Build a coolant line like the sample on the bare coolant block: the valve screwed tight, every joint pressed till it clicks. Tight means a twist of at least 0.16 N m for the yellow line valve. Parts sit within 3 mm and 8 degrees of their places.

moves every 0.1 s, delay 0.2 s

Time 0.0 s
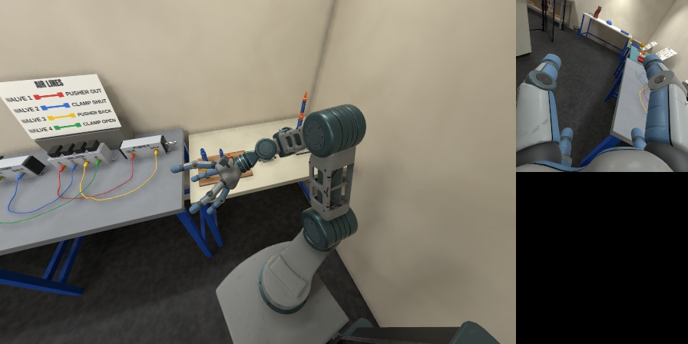C548 R451614331414529458469537588161t500407658i593500658m500593658r407500658e541555328

hold
B505500500
B518500500
B533500500
B544500500
B549500500
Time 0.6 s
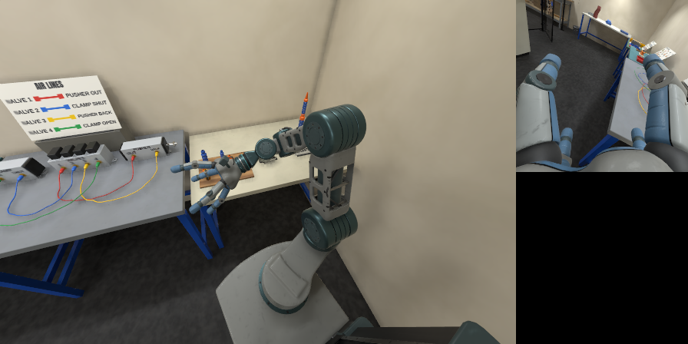C548 R451614331414529458469536588161t500407658i593500658m500593658r407500658e541555327

B546500501
B537500501
B523500500
hold
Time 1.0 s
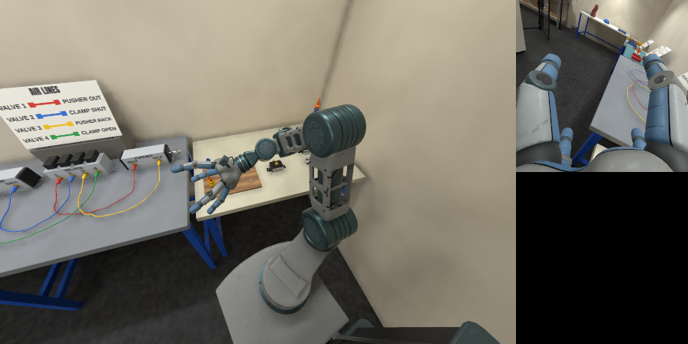C548 R451614331414529457469537588161t500407658i593500658m500593658r407500658e541555328

hold
hold
hold
hold
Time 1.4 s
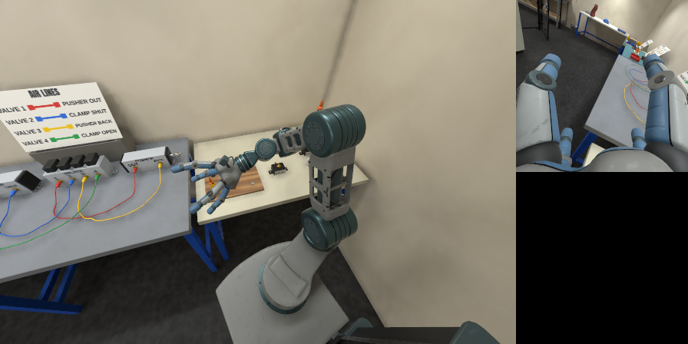C548 R451614331414529457469536588161t500407658i593500658m500593658r407500658e541555329

hold
R497503509506501499500t500509500i491500500m500491500r509500500
R494507519512502498500t500512500i488500500m500488500r512500500
R492510525516503497500t500511500i489500500m500489500r511500500
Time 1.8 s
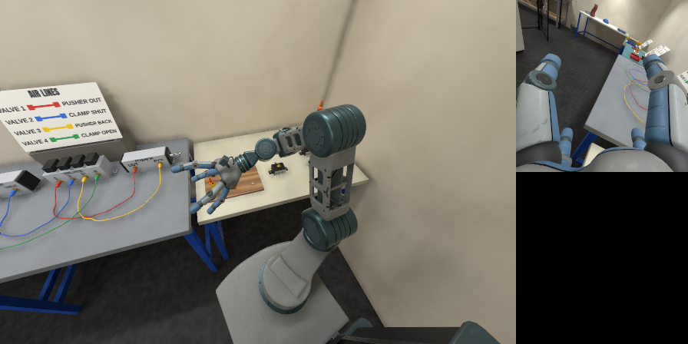C548 R451614331414530458469536588161t500407658i593500658m500593658r407500658e541555328

R492511527518503496500t500511499i490500499m500490499r510500499
R492511528519502495500t500511500i489500500m500489500r511500500
R491511528519502495500t500511500i489500500m500489500r511500500
R491512528518501494500t500512500i489500500m500489500r511500500
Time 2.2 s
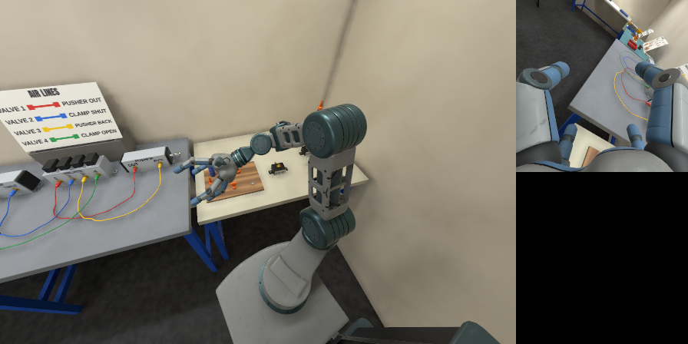C548 R447619344415544471473511596132t500425657i576500658m500576658r424500658e540554327

R492512527517501493500t500511500i489500500m500489500r511500500
R492512527517500492500t500511500i489500500m500489500r511500500
R492512526517499491500t500512500i489500500m500489500r511500500
R492513526517499490500t500512500i489500500m500489500r511500500
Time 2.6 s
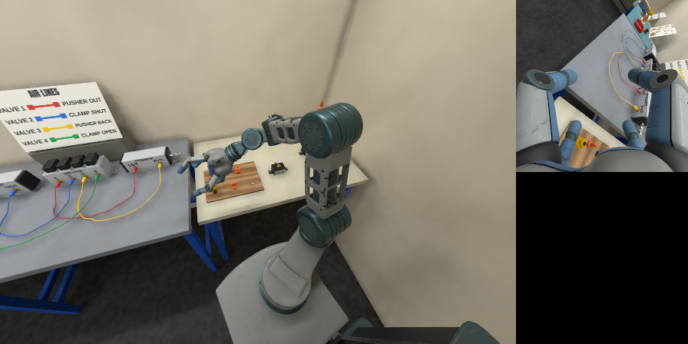C548 R444624355419556483474492596108t500438658i565500658m500565658r435500658e538553326

R492513525516499489500t500512500i488500500m500488500r512500500
R493513523515497488500t500512500i488500500m500488500r512500500
R493514522514496487500t500510500i488500500m500488500r512500500
R494514522513496487500t500506500i489500500m500489500r511500500
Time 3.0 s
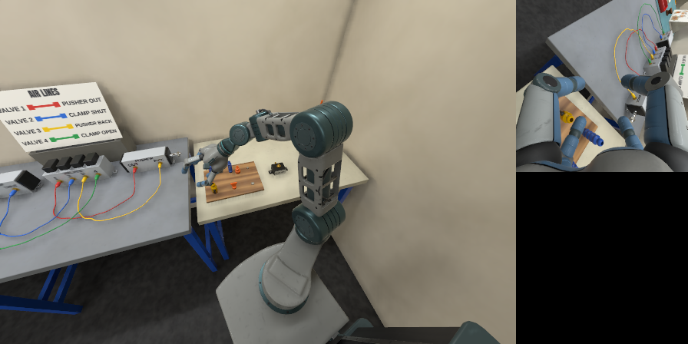C548 R441631368431572497467471590076t500455658i550500658m500550658r450500658e532553328

R495514520513495486500t500503500i494500500m500494500r506500500
R496515518511494485500t500503499i497500499m500497499r503500499
R497515516510494485500t500501500i498500500m500498500r502500500
R498515513508493484500i498500500m500498500r502500500
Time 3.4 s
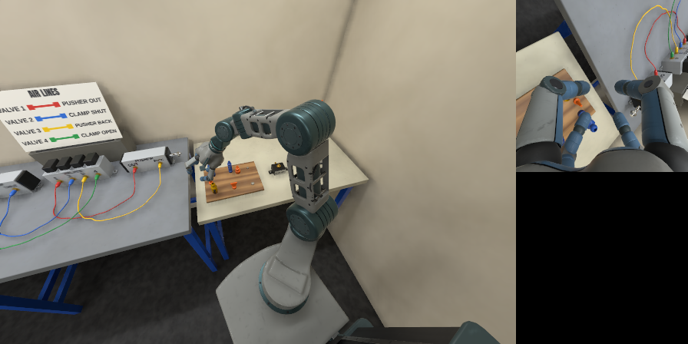C548 R439638377446584506453464580060t500462657i540500658m500540658r460500658e524554331

R500516510507492484500
R501517507505492484500
R503517503504491484500
R504517501502490484500
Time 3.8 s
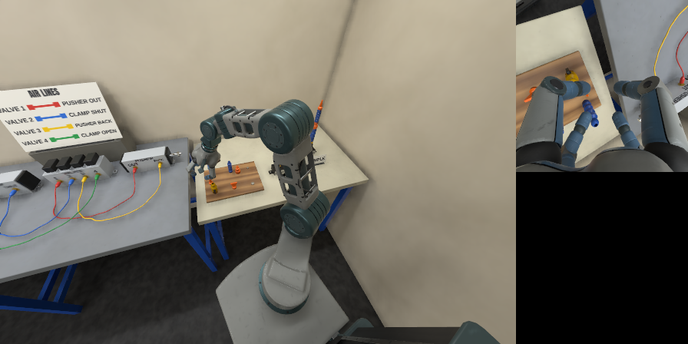C548 R439645382466593510436469570058t500462658i538500658m500538658r462500658e514556334

R505517500500490484500
R505519499497490484500
R505520499496489485500e475515513
R504520500496491488500
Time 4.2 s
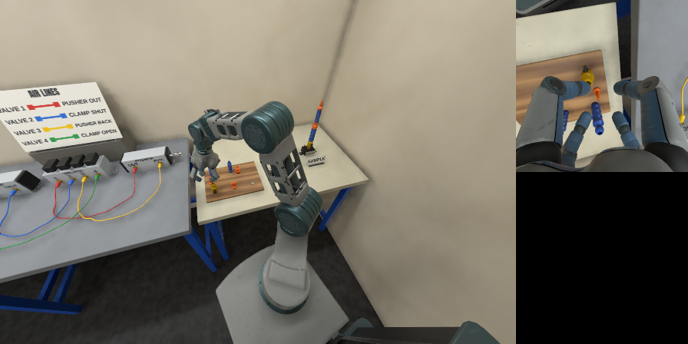C548 R442651382484598507422483561058t500462658i538500658m500538658r462500658e507559337

R504518500496493492500
R502511499497496496500
hold
hold
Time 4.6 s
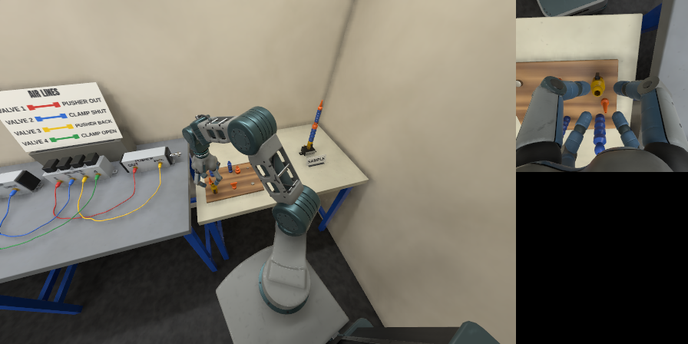C548 R444660381499600500414500550058t500462658i538500658m500538658r462500658e497565342

hold
R502503500501496500500t500506500i494500500m500494500r506500500
R504507500501491500500
R504509500500488499500t500506500i494500500m500494500r506500500
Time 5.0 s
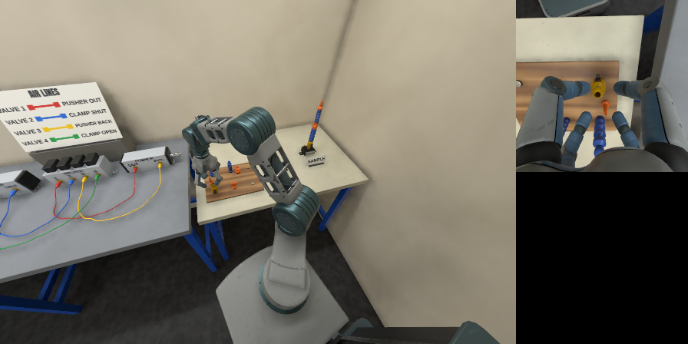C548 R444660381500600500413500549055t500463658i537500658m500537658r463500658e497565342

R503510499500486499500t500506500i494500500m500494500r506500500
R502511499500485500500t500506500i494500500m500494500r506500500
R503510499500485500500t500506500i494500500m500494500r506500500
R502509500500487500500t500506500i494500500m500494500r506500500
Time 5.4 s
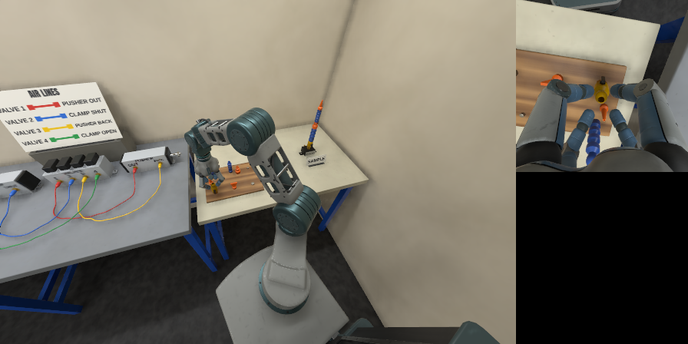C548 R446664381500600500405500533041t500471658i530500658m500530658r470500658e497565342

R500508500500489500500t500506500i494500500m500494500r506500500
Rt500506500i494500500m500494500r506500500
R500501500500498500500t500506500i494500500m500494500r506500500
Rt500506500i494500500m500494500r506500500
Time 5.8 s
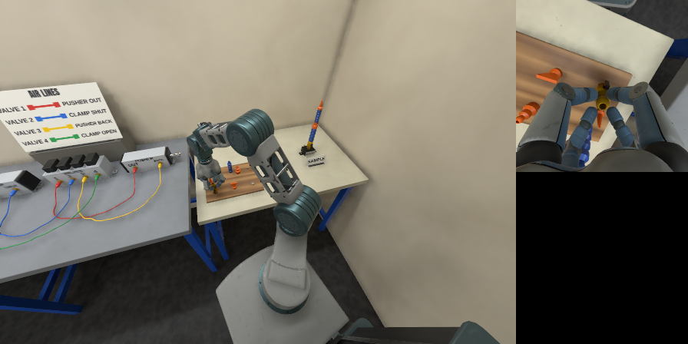C548 R446668381500600500401500515026t500478658i523500658m500523658r477500658e496567343

R500500500501499500500t500500499i499500500m500497500r506500500
Rt500502499i497500499r502500499
Rt500509496i488500494m500489494r509500495
Rt500515493i479500489m500481489r517500490
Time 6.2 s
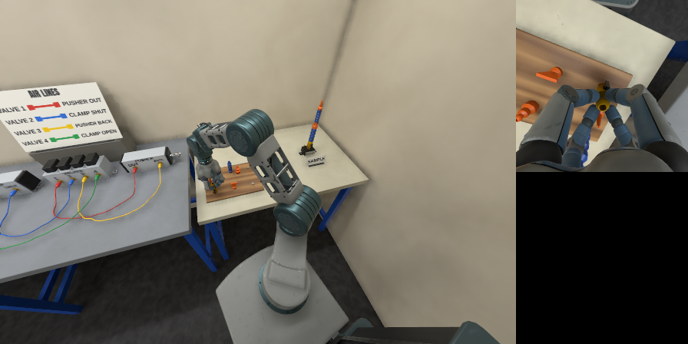C548 R446668381500600501401500513021t500481658i521500659m500520659r482500658e496567343

R501499500500499500500m500481490
R500492500i481500490
R500486500t500512494
R500483500
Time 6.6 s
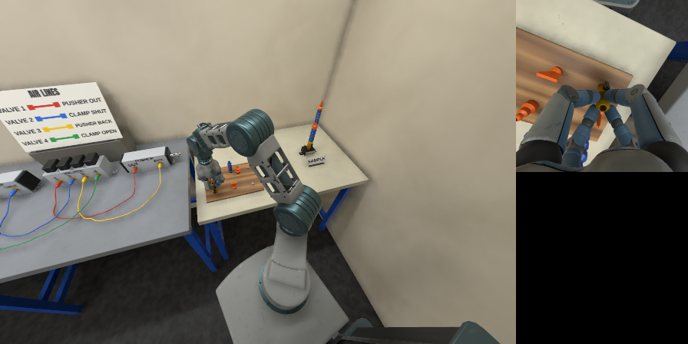C548 R446667381500600501401500513017t500483657i519500658m500519658r483500657e496567343

R500483500
R500489500
hold
hold
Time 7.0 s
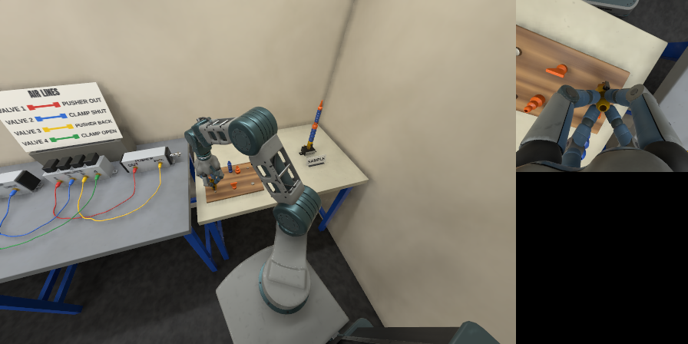C548 R446660381500600501401500513017t500483657i519500658m500519658r483500657e498564341

hold
R502491500
R507481503
R521477510
R536480517499501500500
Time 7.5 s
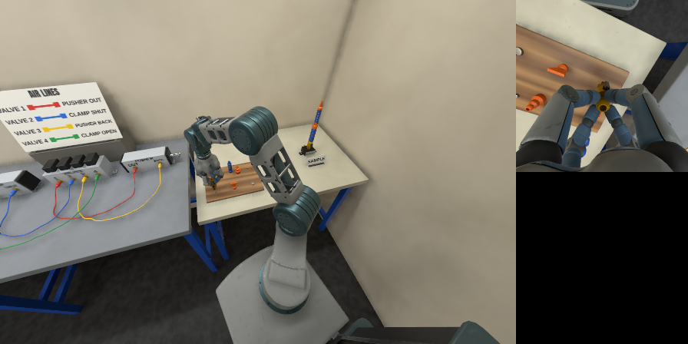C548 R447659381500600501401500512017t500483657i519500658m500519658r483500657e499564341

R546487521
R549493523
R550497523t500513494i480500490m501480490r517500491
R551499523t500514493i478500488m501478488r519500489e528501503
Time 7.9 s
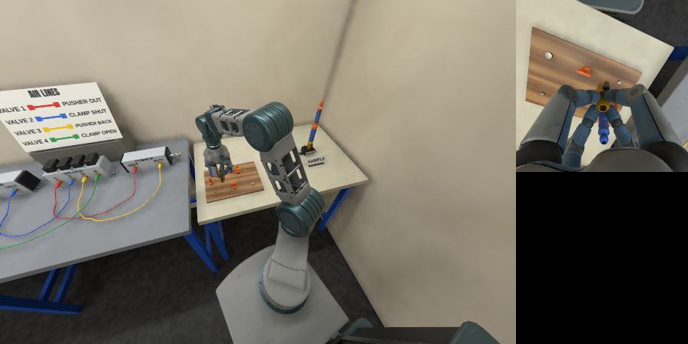C548 R462650388500600500401500513017t500483657i519500658m500519658r483500657e512560341

R551499524t500516492i475500486m501476486r521500488
R551499524i474500485m501475485r522500487
R550499523i477500486m501477486
R550500523m501477486
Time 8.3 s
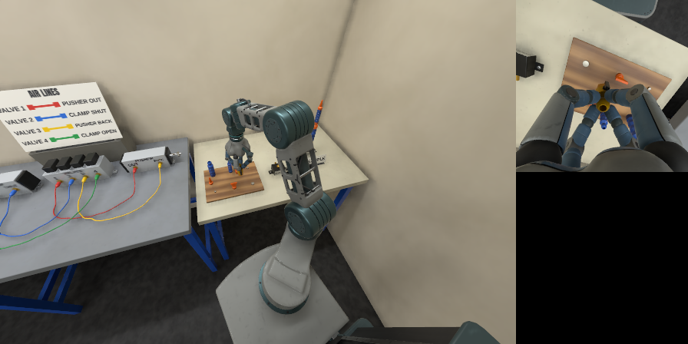C548 R484650399500600500401500513014t500485657i517500657m500517657r485500656e523560342

R550499523
R550499523500501500500
R550500523
R550500523
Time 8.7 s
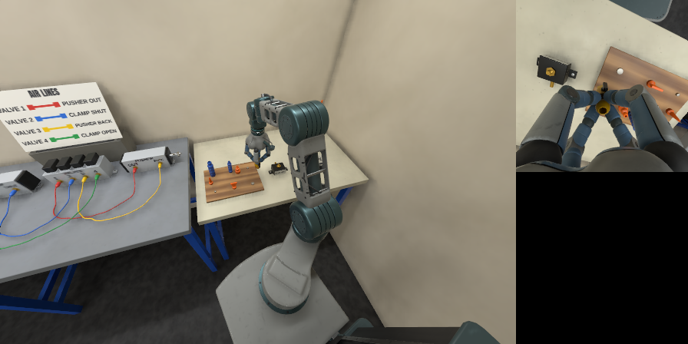C548 R506650409500600500401500513014t500485657i517500657m500517657r485500656e532561346

R547499522i477500487m501477487
R541499519
R524500511e511507506
R508500504
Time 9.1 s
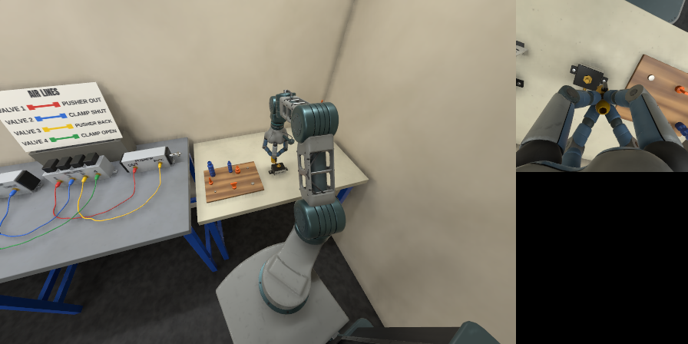C548 R527649418499600499401500514014t500485657i517500657m500517657r485500656e539564351

hold
hold
R500500500
Rm501477486
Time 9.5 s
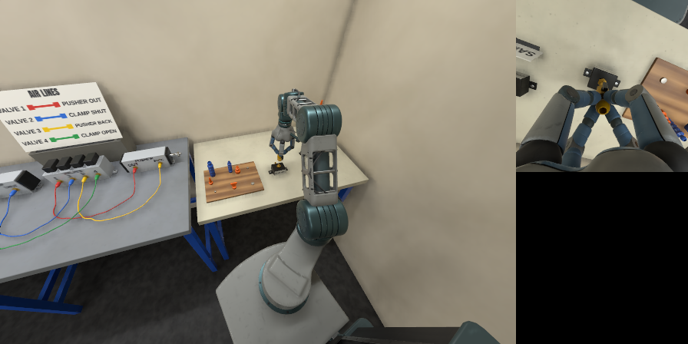C548 R531649420500600500401500514014t500485657i517500657m500517657r485500656e541565351

R500504500500502500500m501477486
R500512500500504500500m501477486
R499517500500505500500m501477486
R499518499500505500500m501477486
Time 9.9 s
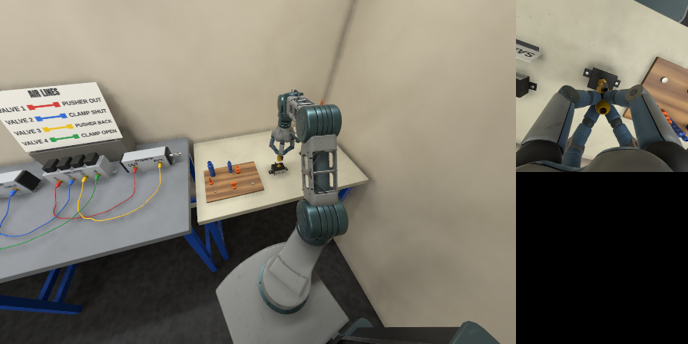C548 R531651420500600500401500516014t500485657i517500657m500517657r485500656e541565352

R500516499m501477486
R500513500500502500500m501477486
R500509500m501477486
R500508500m501477486
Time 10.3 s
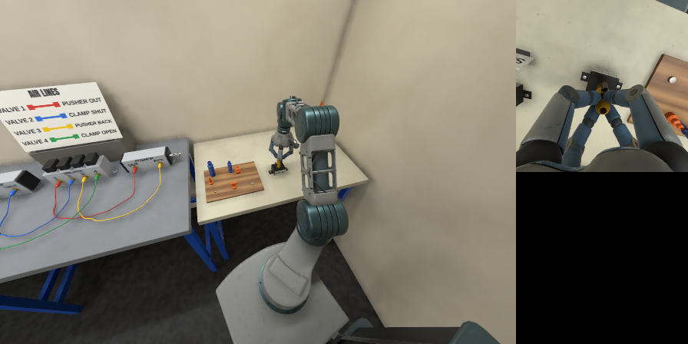C548 R531659420500600499402500522014t500485657i517500657m500517657r485500656e540567354

R500506500m501477486
R500503499m501477487
Rm501477486
Rm501477486
Rm501477486
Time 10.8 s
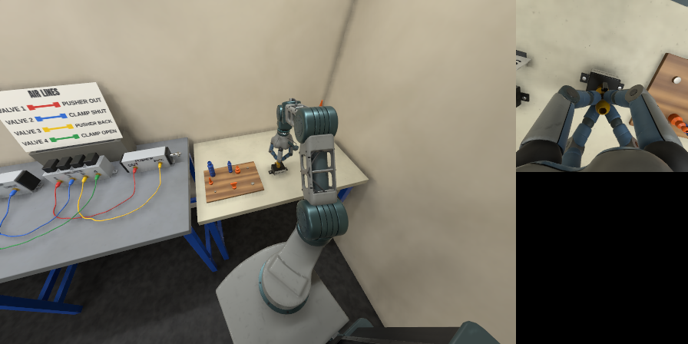C548 R531661420500600500402500522014t500485657i517500657m500517657r484500656e540568354

R500503499500506500500m502477487
R500503499500517500500m502477487
R500503499500530500500m502477486
R500503498500542500500m502477486
R500503498500549500500m502477486
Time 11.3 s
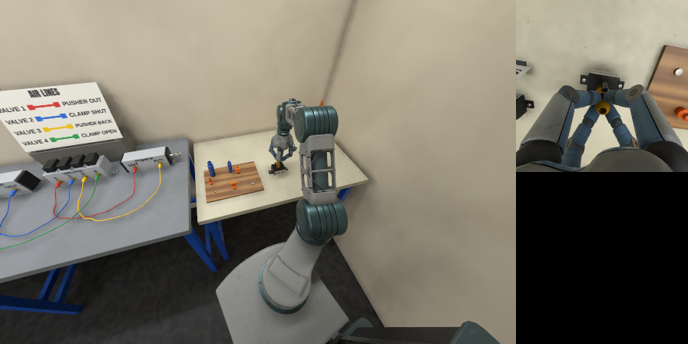C548 R531661420500600500411499545014t500485657i517500657m500517657r484500656e540567354

R500503498499551500500m502477487e499500501
R500503498499551500500m502477487
R500503498499552500500m502477487
R499503498500552500500m502477486
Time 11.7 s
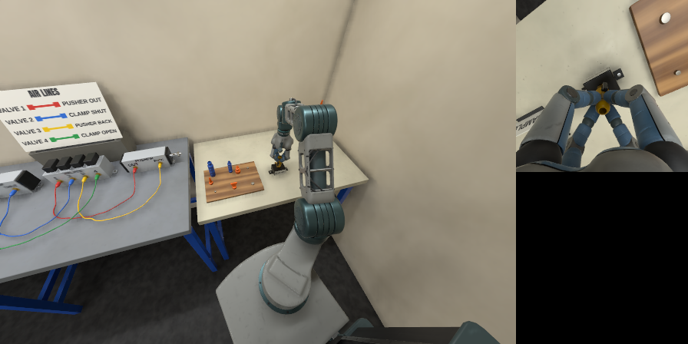C548 R531661420500600500463499593014t500485657i517500657m500517657r485500656e539567354

R499503498500551500500m502477486
R499503499499551500500m502477486
R499503499499551500500m502477486
R499503499499552500500m502477486e498500501
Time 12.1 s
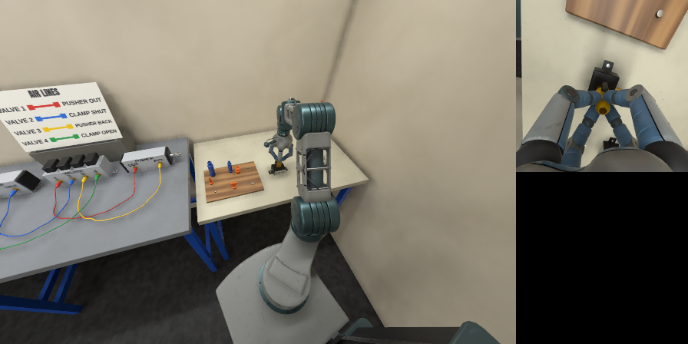C548 R531661420500600501538500593014t500485657i517500657m500517657r485500656e537565355

R499503499500552500500m502477486
R499502499500551500500m502477486
R499502499499551500500m502477486
R499502499499551500500m502477486
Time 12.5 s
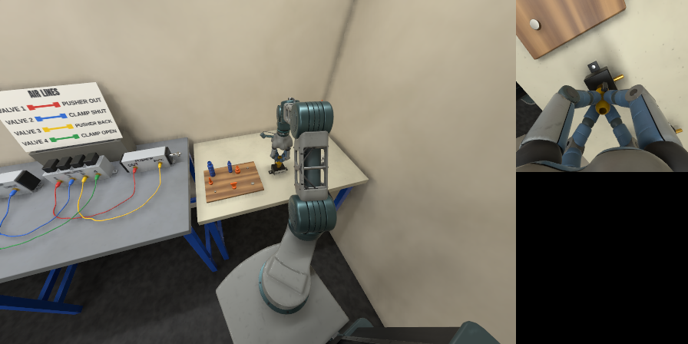C548 R530661420500600501587500550014t500485657i517500657m500517657r485500656e536565355

R499502499500551500500m502477486
R499502499500552500500m502477486
R499502499499552500500m502477486
R499502499499551500500m502477486e497500502
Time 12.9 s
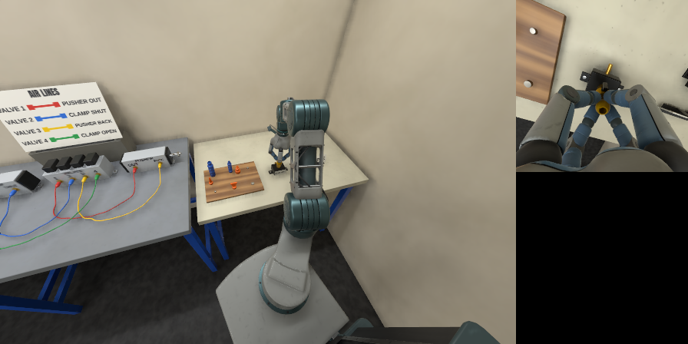C548 R530661420500600501595500467014t500485657i517500657m500517657r485500656e533563355

R500502499500551500500m502477486
R500502499500540500500m502477486
R499502499499520500500m502477486
Rm502477486
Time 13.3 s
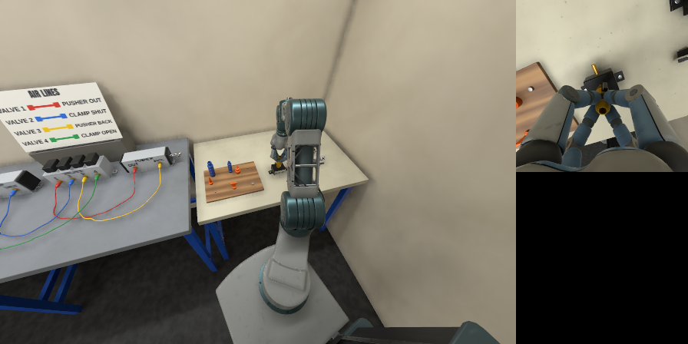C548 R530661420500600501556501417014t500485657i517500657m500517657r485500656e532563356

Rm502477486
Rm502477486
R500499499t500507497i488500494m501488494r511500495
R501494499t500499500i499500500m500499500r499500500
R501492500500494500500t500498500i502500500m500502500r498500500
R501492500500483500500t500496499i504500499m500504499r496500499
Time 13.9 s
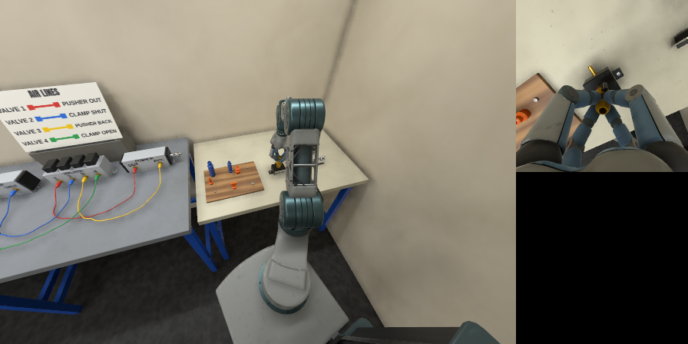C548 R530661420500600500548500412015t500484657i518500657m500517657r484500657e532563355

R501494500500469500500t500493499i507500499m500507499r493500499
R500498500500457500500t500492499i507500499m500507499r493500499
R500501500500451500500t500494500i504500500m500504500r494500500
R500501500500449500500t500498501m500501501r498500501
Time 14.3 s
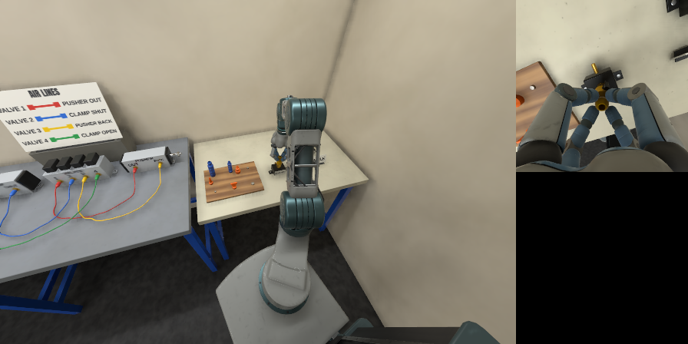C548 R531658420501600500568500427024t500479657i522500657m500522657r479500657e532563355

R500500500500448500500i500500501e508503499
R500500499499448500500
R500500499500448500500t500501500
R499500500500448500500
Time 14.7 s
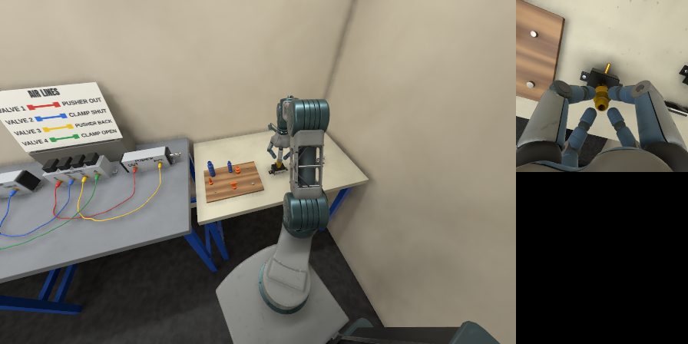C548 R531659420500600500600500493034t500473657i526500657m500526657r474500657e535563354

R500500500500448500500
R501500500499448500500
R500500500500449500500
R499500500500449500500
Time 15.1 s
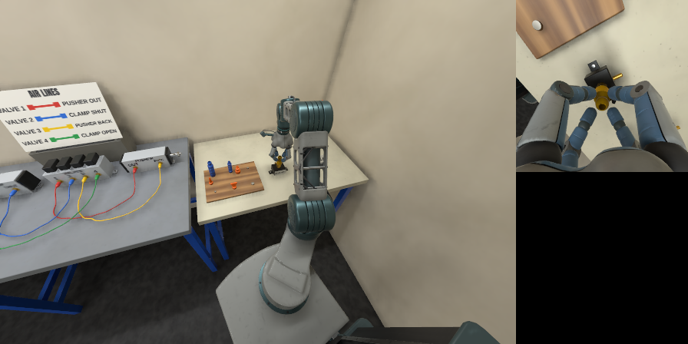C548 R531659420500600500569500572033t500474657i526500658m500526658r474500657e537564354

R500500500500448500500e506505500
R500500500500448500500
R501500500500448500500
R500500501500448500500
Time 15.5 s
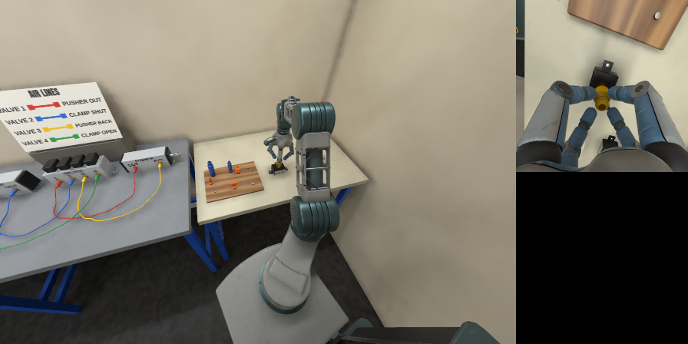C548 R531659420500600500509500600033t500474657i526500658m500526658r474500657e538565354

R500500500500448500500
R500500499500449500500
R499500500500449499500
R500500500500448499500
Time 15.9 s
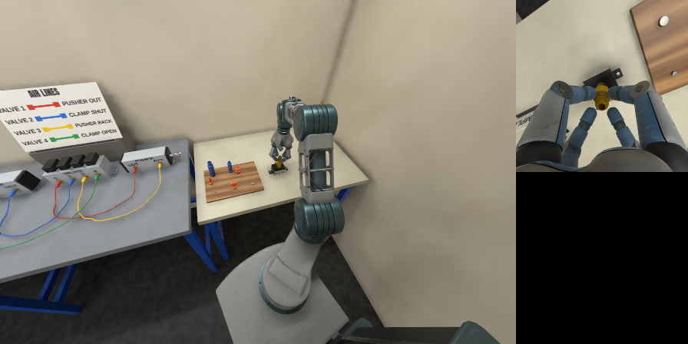C548 R531659420499600500429500571033t500474657i526500658m500526658r474500657e540566354

R500500500500448500500e504505499
R500500500500448500500
R500500500500448500500
R500500500500449500500
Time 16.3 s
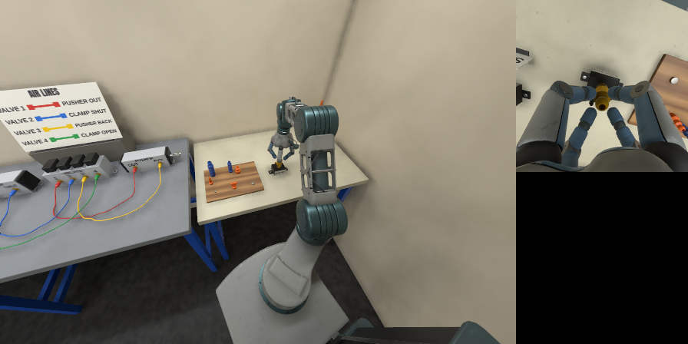C548 R531658420500600500400500501033t500474657i526500658m500526658r474500657e541568353

R501500500500449500500
R500500500500448500500
R499500500500459500500
R500499500501480500500
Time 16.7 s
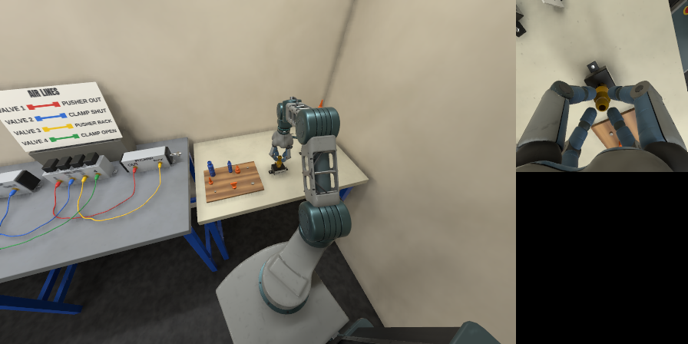C548 R531658420500600500427500431033t500474657i526500658m500526658r474500657e541569353

hold
hold
hold
Rt500505500i494500500m500495500r505500500
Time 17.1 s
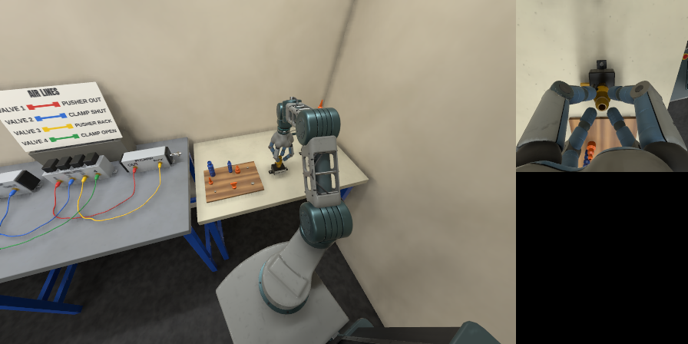C548 R531658420500600500449500414033t500474657i526500658m500526658r474500657e542569353

R500500500500501500500
Rt500505500i494500500m500495500r505500500
Rt500505500i494500500m500495500r505500500
R500500500500501500500t500505500i494500500m500495500r505500500
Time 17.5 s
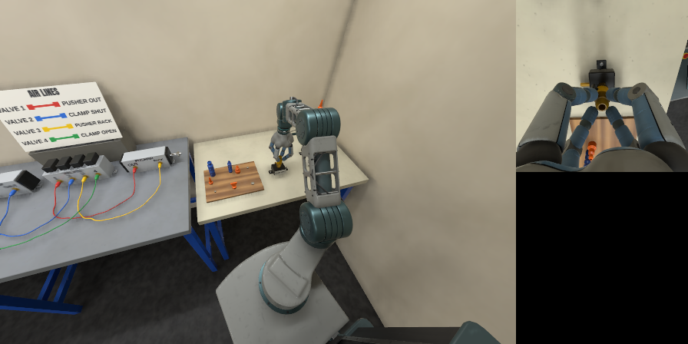C548 R531658420500600500448500415024t500479657i521500658m500521658r479500657e541569353

R500500500500503500500t500501500i499500500m500499500r502500500
R500501500500512500500t500505497i490500495m500490495r509500496
R500501500500524500500t500511493i481500489m500481489r518500490e501502501
R500500500499538500500t500516491i475500485m500475485r524500486
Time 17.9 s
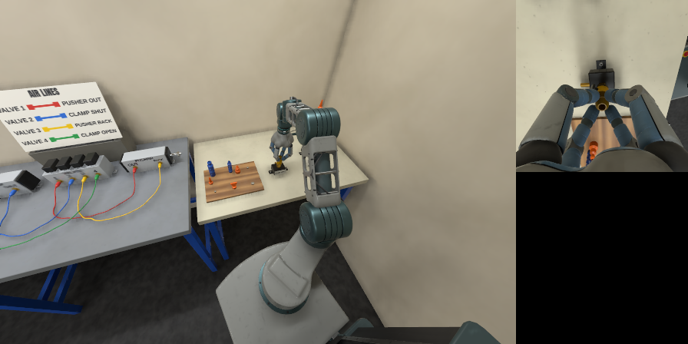C548 R531658420500600500441500419020t500481658i519500658m500520658r481500658e541568353

R500500500500548500500t500515492m500476486
R500499500500552500500
R500499500500553500500t500514493r522500487
R500499500500553500500
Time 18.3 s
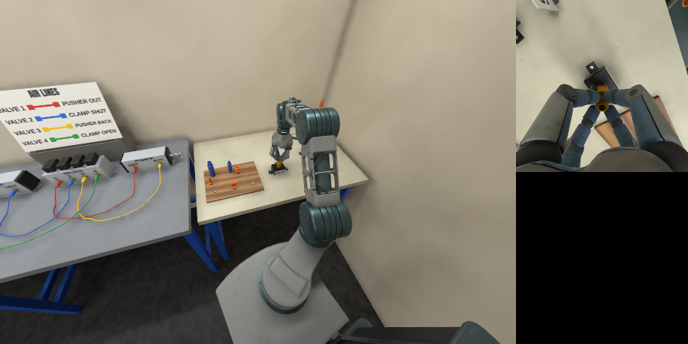C548 R531659420500600500404500471017t500483656i518500657m500518657r482500657e541568353

R500499500500553500500
R500499500500554500500e499500501
R500499500500554500500
R500499500500553500500
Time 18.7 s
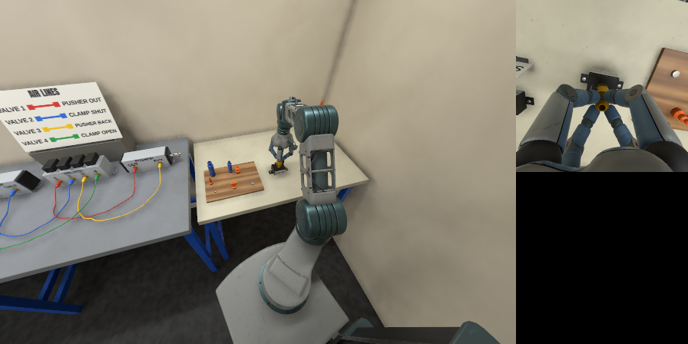C548 R531659420500600500412500548017t500483656i518500657m500518657r482500657e540567353

R500499500500553500500
R500499500500553500500
R500499500500553500500
R500499500500553500500
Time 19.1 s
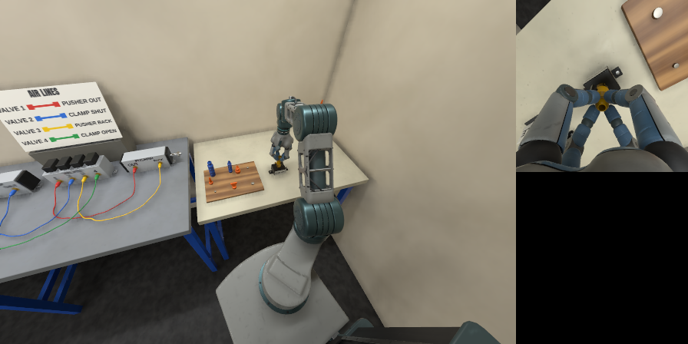C548 R531659420500600500473500596017t500483656i518500657m500518657r482500657e538566354

R500499500500553500500e499499501
R500499500500553500500
R501499500500554500500
R500499500500554500500
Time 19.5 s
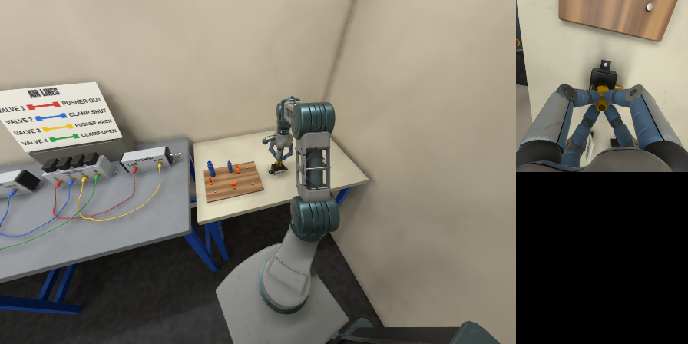C548 R530659420500600500549500587017t500483656i518500657m500518657r482500657e537565354

R501499500500553500500
R501499500501553500500
R500499500501553500500
R500499500500553500500e498499500
